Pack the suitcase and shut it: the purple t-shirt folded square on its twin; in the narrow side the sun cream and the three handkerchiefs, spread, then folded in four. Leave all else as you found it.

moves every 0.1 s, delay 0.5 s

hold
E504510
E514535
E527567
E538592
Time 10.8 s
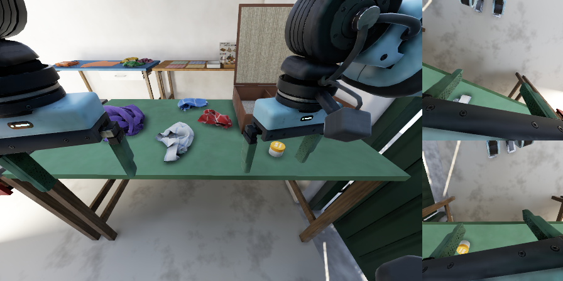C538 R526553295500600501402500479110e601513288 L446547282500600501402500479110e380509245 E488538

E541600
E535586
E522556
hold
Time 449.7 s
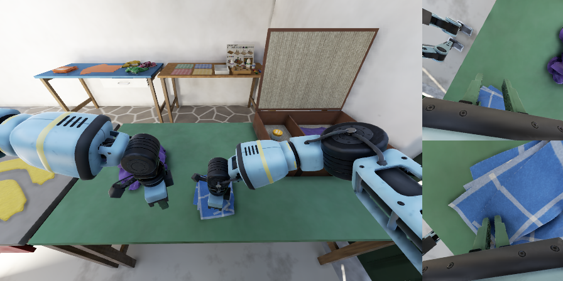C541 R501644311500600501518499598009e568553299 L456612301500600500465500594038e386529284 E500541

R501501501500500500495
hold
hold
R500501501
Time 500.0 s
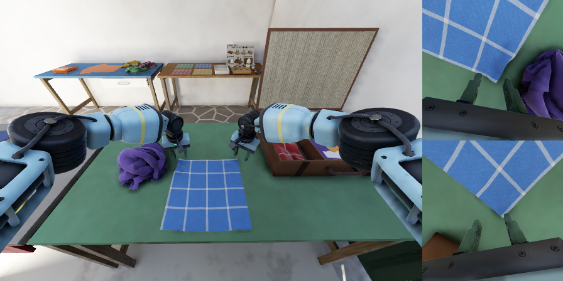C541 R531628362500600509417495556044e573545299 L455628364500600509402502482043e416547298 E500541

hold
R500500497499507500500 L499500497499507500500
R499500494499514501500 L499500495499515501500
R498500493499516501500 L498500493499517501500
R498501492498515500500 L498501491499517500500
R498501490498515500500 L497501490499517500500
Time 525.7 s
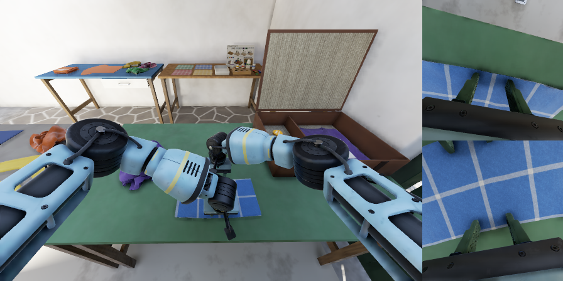C541 R502644337500599483400500499050e555562299 L501644305499599516400500499051e436552300 E500541

hold
R500506500500500501492 L498505501499500500493
hold
L499505501500499499500
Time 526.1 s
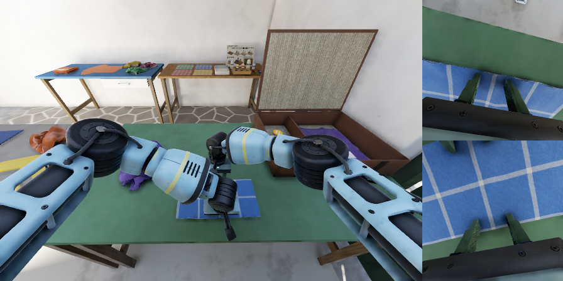C541 R502644337501599483400501499050e555561299 L502644304500599516400500499050e436552300 E500541

hold
R500506499499500501494 L499505501500500499493
Le502499501
hold
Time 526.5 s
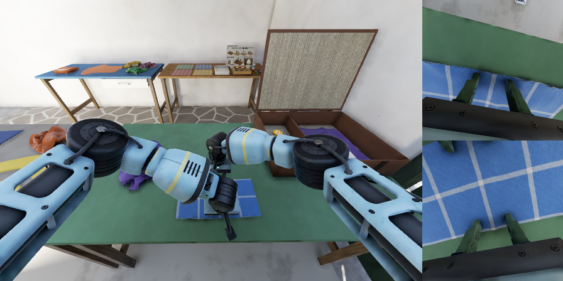C541 R502644337501599483400501499043e555561299 L501644304499599516400499500045e436552300 E500541

hold
R499506499499500501493 L500505501500500500493
hold
hold
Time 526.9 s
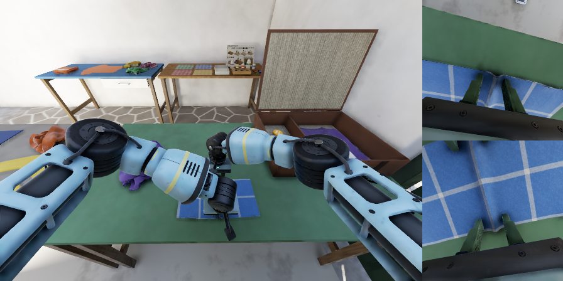C541 R502644337501599483400501499037e555561299 L501644304500599516400500499037e436552300 E500541

hold
R500506499500500501493 L500505500500500499494
hold
hold
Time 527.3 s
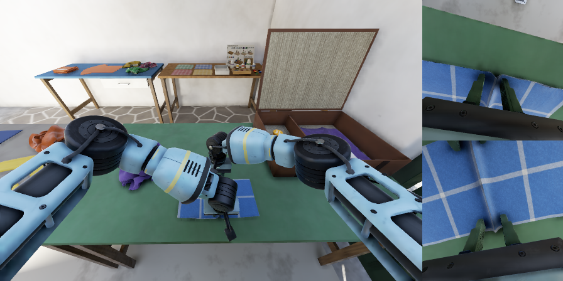C541 R502643336501599483400501499031e556561299 L501643304499599516400499499031e436550300 E500541

hold
R500506499499499500494 L500505500499500500492
hold
hold
hold
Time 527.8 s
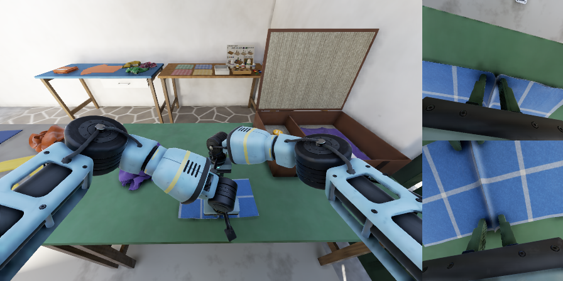C541 R502644336500599484400500500024e556561299 L502643304500599516400500499025e436550300 E500541

R499506499499500501493 L499505500500500499494
hold
hold
hold
R499506499500500500495 L499505500499500500495
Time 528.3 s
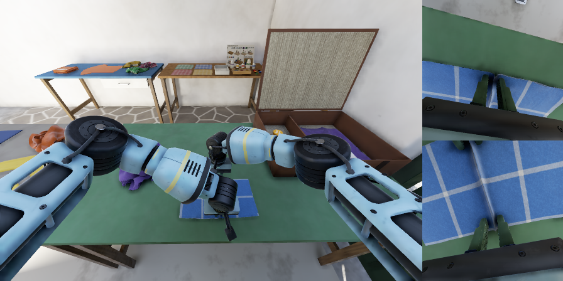C541 R502644336501599483400501499018e555561299 L502643304499599516400500499018e437550300 E500541

hold
L500505500500500500500
hold
L500505500500500500495
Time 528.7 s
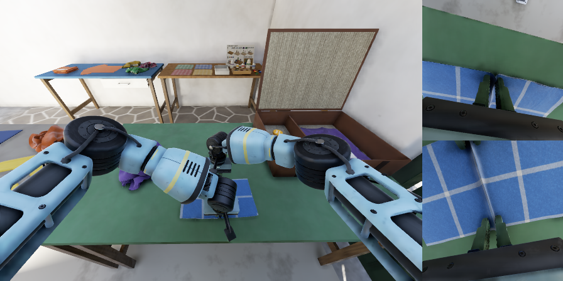C541 R502644336500599483400500499013e555561299 L501643304500599516400500499013e436550300 E500541

hold
hold
hold
hold
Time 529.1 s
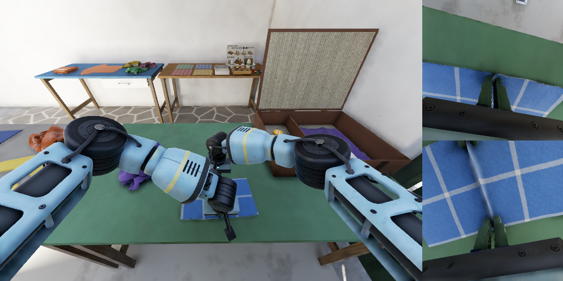C541 R502644336501599483400500499007e555561299 L501643304500599516400500499006e436550300 E500541

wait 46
R501505500 L500504500
R501504500
R500503499 L500502500
R501499499 L500498500
R501493500 L500492501
R500486500500500500495 L499487501
R500483500 L499484500
R500488500 L500488499
hold
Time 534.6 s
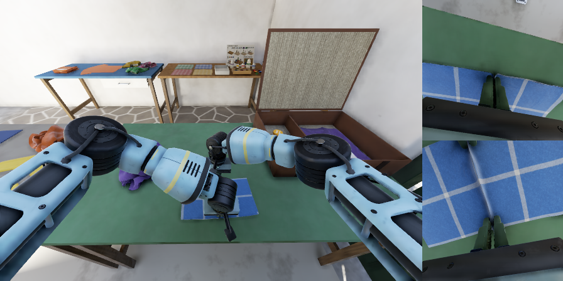C541 R502643336500599483400500499007e556561299 L501643304500599516400500499002e436550299 E500541

R500500500 L500500500
hold
hold
hold
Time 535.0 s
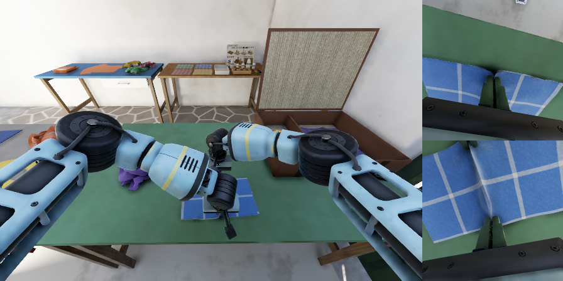C541 R502638336500599483400500499003e557557299 L501638304500599516400500499002e435547299 E500541

hold
hold
hold
R500501499 L500501500
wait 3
R500507500 L500506500
R500513500 L500510499
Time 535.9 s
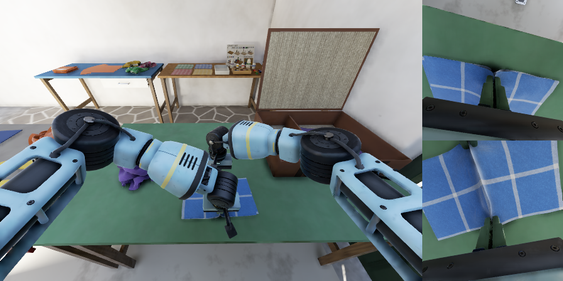C541 R502637336500599483400500499003e557557299 L501636304500599516400500499002e434546299 E500541

R500514500 L500511499
R500511500 L500509500500500500513
R500507500 L500506500499500500500
L500502500498500500527
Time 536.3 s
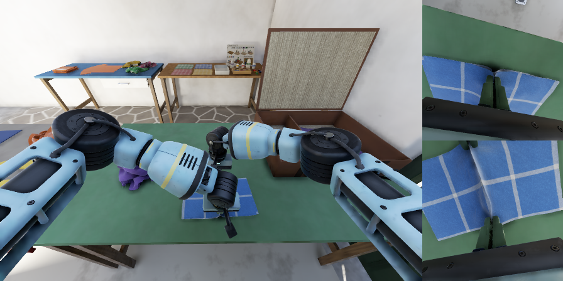C541 R502637336500599483400500499003e558557299 L501637304500599516400500499002e434546299 E500541

L501500501
L501500501498500500516
hold
L500500501498500500516
